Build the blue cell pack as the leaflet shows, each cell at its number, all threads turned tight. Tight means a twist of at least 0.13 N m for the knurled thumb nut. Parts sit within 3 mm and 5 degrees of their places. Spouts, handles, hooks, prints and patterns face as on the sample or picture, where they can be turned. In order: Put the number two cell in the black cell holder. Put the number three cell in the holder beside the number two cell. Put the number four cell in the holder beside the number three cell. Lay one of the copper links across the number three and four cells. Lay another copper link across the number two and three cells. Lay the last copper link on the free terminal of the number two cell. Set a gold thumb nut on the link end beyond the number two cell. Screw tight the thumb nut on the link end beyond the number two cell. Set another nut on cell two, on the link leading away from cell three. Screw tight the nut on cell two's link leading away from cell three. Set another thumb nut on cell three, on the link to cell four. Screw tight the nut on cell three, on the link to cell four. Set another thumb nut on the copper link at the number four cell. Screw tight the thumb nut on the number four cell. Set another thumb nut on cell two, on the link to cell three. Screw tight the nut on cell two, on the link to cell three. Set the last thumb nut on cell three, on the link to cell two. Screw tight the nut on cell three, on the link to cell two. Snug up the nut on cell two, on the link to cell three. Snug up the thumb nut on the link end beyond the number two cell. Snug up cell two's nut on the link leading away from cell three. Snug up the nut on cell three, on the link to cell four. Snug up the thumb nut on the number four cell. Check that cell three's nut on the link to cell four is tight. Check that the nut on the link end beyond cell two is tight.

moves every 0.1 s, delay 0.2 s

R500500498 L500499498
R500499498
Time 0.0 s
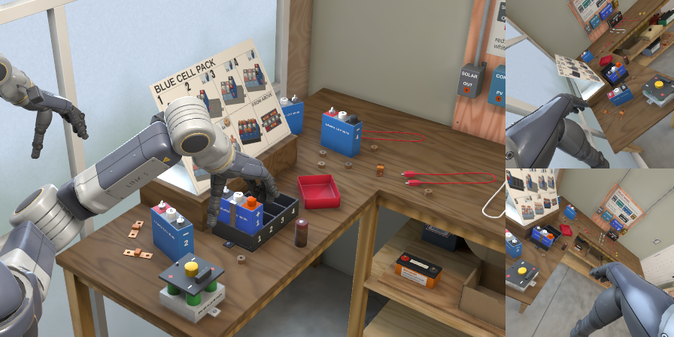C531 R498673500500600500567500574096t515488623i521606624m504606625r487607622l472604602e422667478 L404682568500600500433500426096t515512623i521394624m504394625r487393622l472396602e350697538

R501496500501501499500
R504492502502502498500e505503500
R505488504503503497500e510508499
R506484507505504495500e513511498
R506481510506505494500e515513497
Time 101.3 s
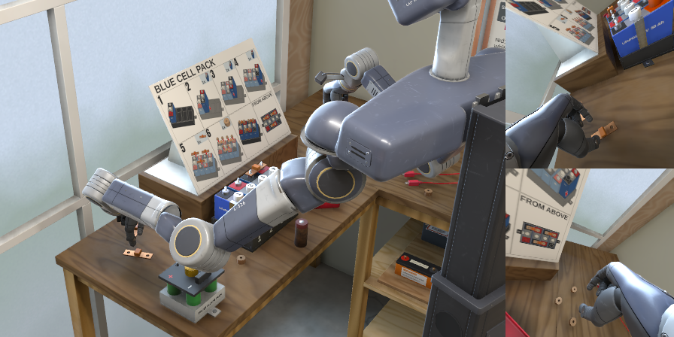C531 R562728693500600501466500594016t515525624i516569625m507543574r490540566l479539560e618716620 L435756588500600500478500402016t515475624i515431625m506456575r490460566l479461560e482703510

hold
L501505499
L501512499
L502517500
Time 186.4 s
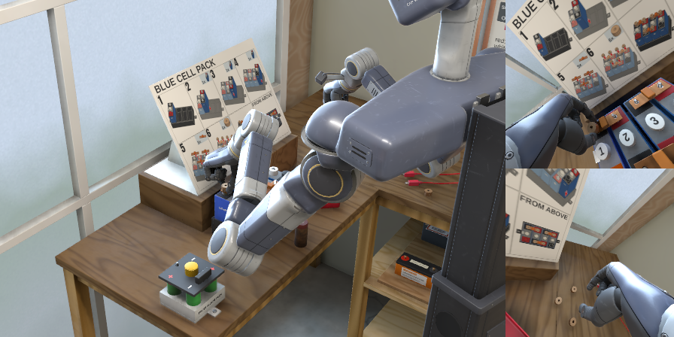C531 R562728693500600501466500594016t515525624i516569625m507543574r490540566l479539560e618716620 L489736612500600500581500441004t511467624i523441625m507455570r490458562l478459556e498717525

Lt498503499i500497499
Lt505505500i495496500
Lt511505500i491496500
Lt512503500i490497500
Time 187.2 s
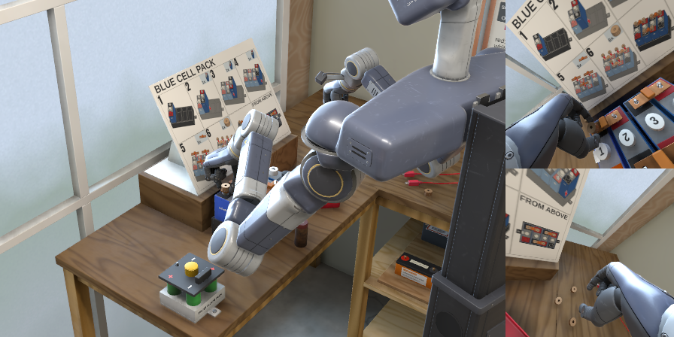C531 R562728693500600501466500594016t515525624i516569625m507543574r490540566l479539560e618716620 L489736612500600500581500441012t517472623i516436625m507455570r490458562l478459556e498717525

Lt497487497
Li502514496
Lt498487496
Lt498487496i503515495
hold
Lt498486496i504515495
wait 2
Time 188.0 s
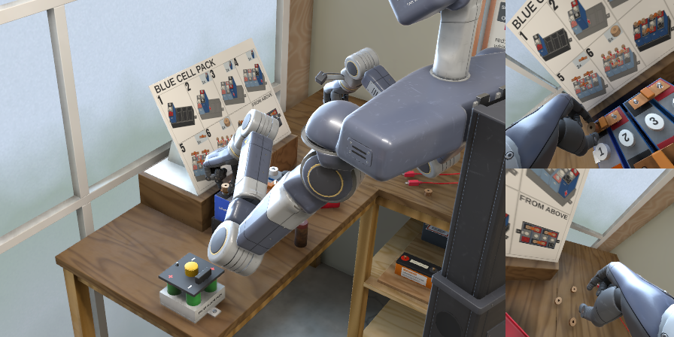C531 R562728694500600501466500594016t515525624i516569625m507543574r490540566l479539560e618716620 L489736612500600500581500441007t515469624i516438625m507455570r490458562l478459556e498717525

hold
Lt502492498i501509497
Lt500500499i501501499
Lt498505500i501496499
L501500499500501500500t499504500
Lt501504500i499497500
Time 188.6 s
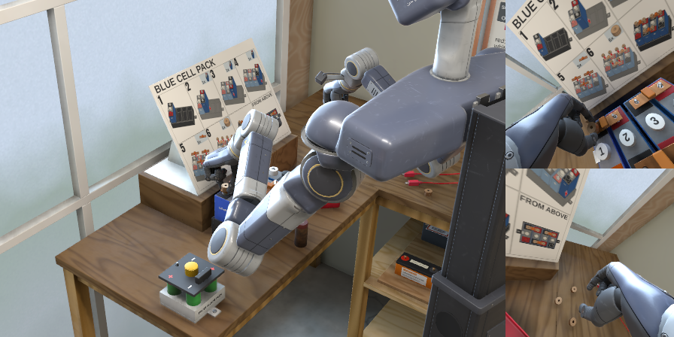C531 R562728693500600501466500594016t515525624i516569625m507543574r490540566l479539560e618716620 L489736612500600500581500441007t513469623i520439625m507455570r490458562l478459556e498717525

Lt503502500i496498500
L500499499t504501500
Lt499500500i501500500
Lt500500501i499499501m500501503r500501501l500501501
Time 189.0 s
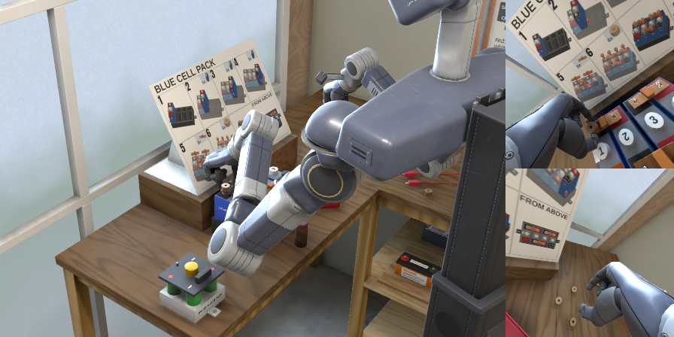C531 R562728693500600501466500594016t515525624i516569625m507543574r490540566l479539560e618716620 L489736612500600500580500440013t513473623i518435625m507455570r490458562l478459556e498717525

Lt500499501i498499501m499501505r500500502l500500502
Ll501502504
Lt502496501i499505500r500501503
Lt501495500i500506500
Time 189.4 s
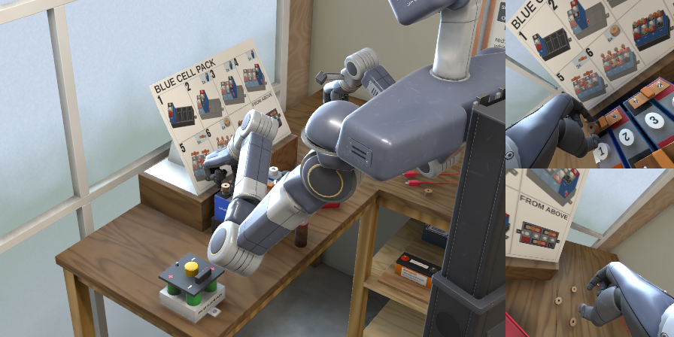C531 R562728693500600501466500594016t515525624i516569625m507543574r490540566l479539560e618716620 L489736612500600500580500440013t514473624i516433626m506456573r490459563l478459557e498717525

Li500506500
Lt500499500
Lt501495499i501506498m500500499l500500499
Lt501490497i502510496m500500497r500500497l500500498
Lt501487496i502512495l501500497
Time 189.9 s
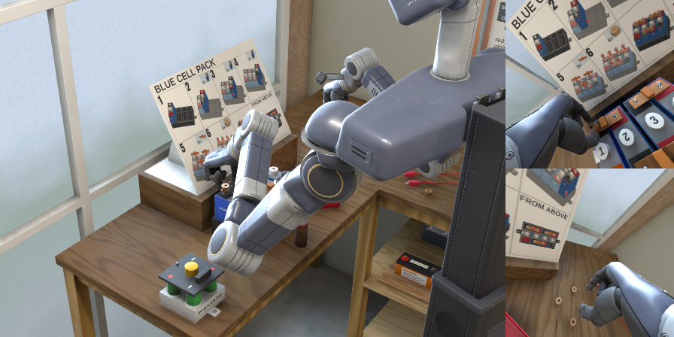C531 R562728694500600501466500594016t515525624i516569625m507543574r490540566l479539560e618716620 L489736612500600500580500440008t515470625i515438626m506456574r490460566l479461559e498717525

Lm500500497r500500497
Li501512497m500500497r500500497l501499497
Lm500500497r500500497
Li502512497m500500497l500500498
Lm500500497r500500497l500500498
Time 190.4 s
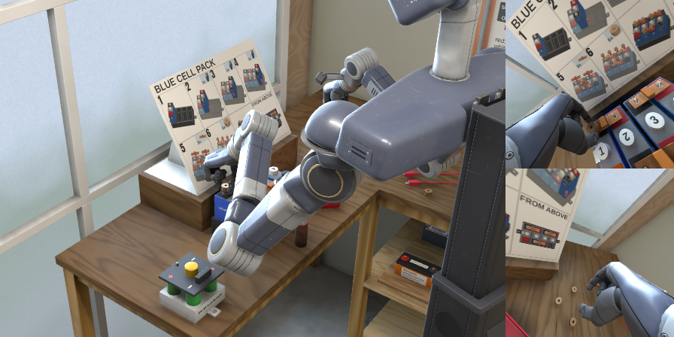C531 R562728693500600501466500594016t515525624i516569625m507543574r490540566l479539560e618716620 L489736612500600500580500440007t515469624i515438625m506456570r490460562l479461556e498717525

hold
Lm500500497r500499497l500499498
hold
Lm500500497l500499498
Lm500500497r499499499
hold
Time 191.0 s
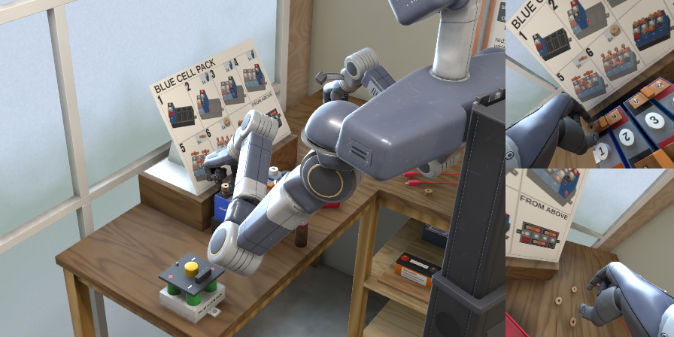C531 R562728693500600501466500594016t515525624i516569625m507543574r490540566l479539560e618716620 L489736612500600500580500440007t514469624i516438626m506456565r490459557l479460552e498717525

hold
Lt502489497m500499499r500499499l500499499
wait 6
L501498499
hold
hold
Lt501489497i501511497m500500501
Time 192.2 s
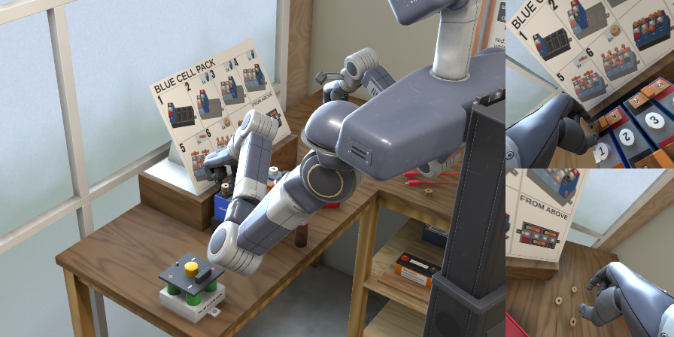C531 R562728694500600501466500594016t515525624i516569625m507543574r490540566l479539560e618716620 L488736612500600500580500440008t515469624i516438626m506455562r490458556l478458551e498717525

Lt500500499i500500499m500500502r500500502l500500501
Lt500505500i500495500r500501502l500501502
L501499499m500500503r500501503
Lt501503500l501501502
Lt501501500i499499500m500501502r500500502l501500502
Lm500500502r500500502
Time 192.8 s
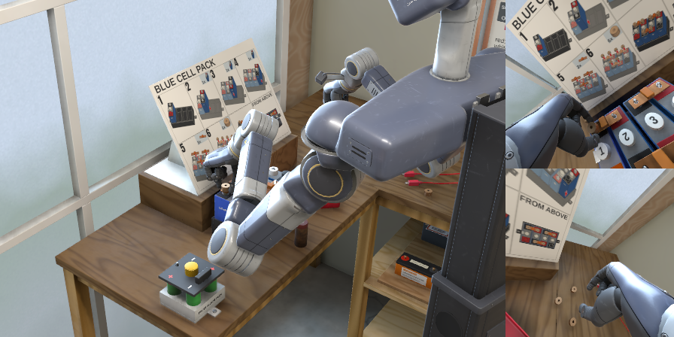C531 R562728693500600501466500594016t515525624i516569625m507543574r490540566l479539560e618716620 L489735612500600500580500440014t515473624i515434626m506455565r490459558l478459552e498717525

Lt501497500i500503500
Lt501491499i501509499l500500501
Lt501485497i502515497m500500501r500500501
Lt498486497i503516496m500500501
hold
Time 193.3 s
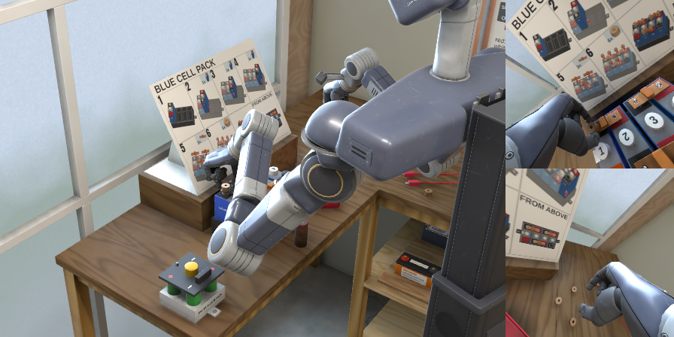C531 R562728693500600501466500594016t515525624i516569625m507543574r490540566l479539560e618716620 L489736612500600500580500440009t516470624i515437626m506455567r490459561l478459554e498717525

Lt498487497m500500501
Lt498486496i503515495
Li503515495
Lt498485496i504515495r500500501
Lt499484497i503516495l501500501
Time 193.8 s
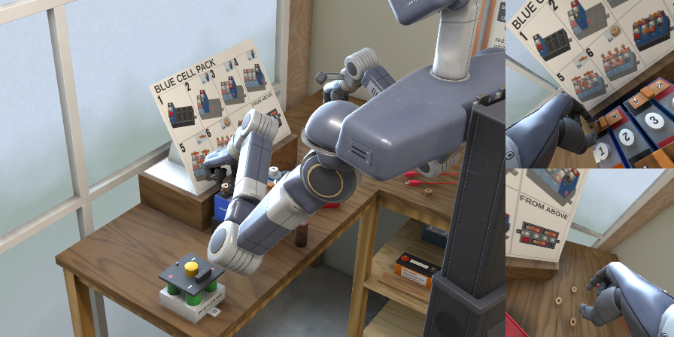C531 R562728693500600501466500594016t515525624i516569625m507543574r490540566l479539560e618716620 L489736612500600500580500440006t512468624i518438626m506455568r490459561l478459555e498717525

Lt499484497
Lt500484497i500516495
Lt493497500i503504500
Lt492498499i504502500m500500501
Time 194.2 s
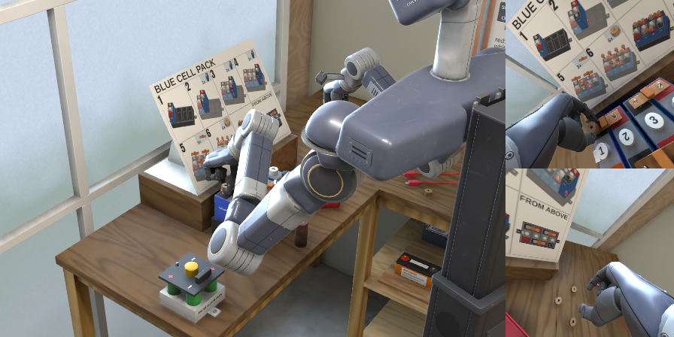C531 R562728693500600501466500594016t515525624i516569625m507543574r490540566l479539560e618716620 L489736612500600500580500441003t509466625i524441626m506455568r490459562l479459556e498717525

Lt491500499i504500500
Lt497502499i502498499
L501500499t503506500i496494500
Lt511508500i490492500
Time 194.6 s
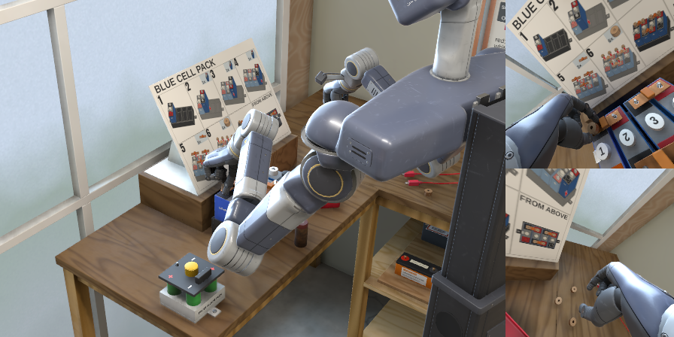C531 R562728694500600501466500594016t515525624i516569625m507543574r490540566l479539560e618716620 L489735612500600500580500440002t500465624i529442626m506455569r490459562l479459556e498717525

Lt514507500i486494500
Lt512503500i490498500
Lt506495499i495506499
Lt503487497i500513497
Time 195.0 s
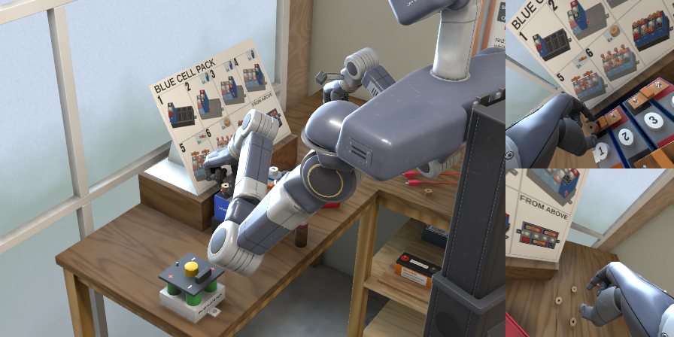C531 R562728693500600501466500594016t515525624i516569625m507543574r490540566l479539560e618716620 L489736612500600500580500440013t512473624i518434626m506455569r490459562l479459556e498717525

Lt501484496i502516496
Lt498487497i502515496
Lt497487497
Lt497486497i503514496
Lt497486496i504515495
Lt497485496i505515495
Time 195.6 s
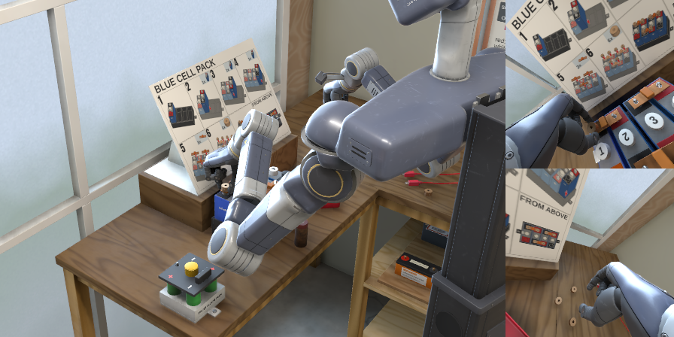C531 R562728693500600501466500594016t515525624i516569625m507543574r490540566l479539560e618716620 L489736612500600500580500440007t515469624i515438626m506455569r490459562l479459556e498717525

Lt498484496i505516495
Lt499484497
Li501516496
Lt501484497
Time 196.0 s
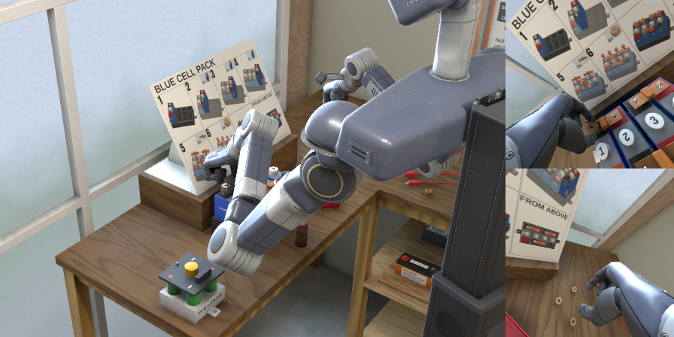C531 R562728693500600501466500594016t515525624i516569625m507543574r490540566l479539560e618716620 L489736612500600500580500440005t510467624i520439626m506455569r490459562l479459556e498717525

Lt494498500i503502500
Lt491500499i504500499
Lt493501499i504499499
Lt499504499i499496499
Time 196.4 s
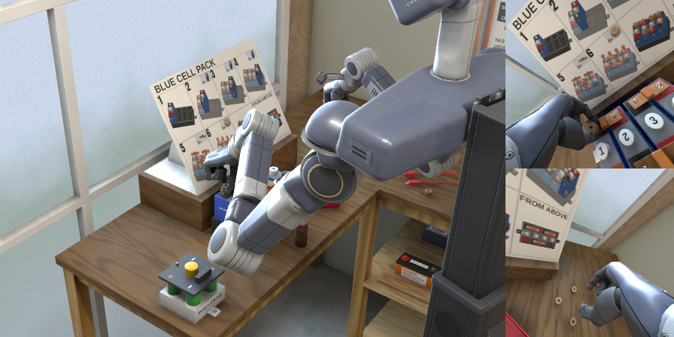C531 R562728693500600501466500594016t515525624i516569625m507543574r490540566l479539560e618716620 L489735612500600500580500441002t507466625i526442627m506455569r490459562l479459556e498717525

Lt508507500i493493500
Lt513507500i487492500
Lt514505500i488495500
Lt509499499i493502499
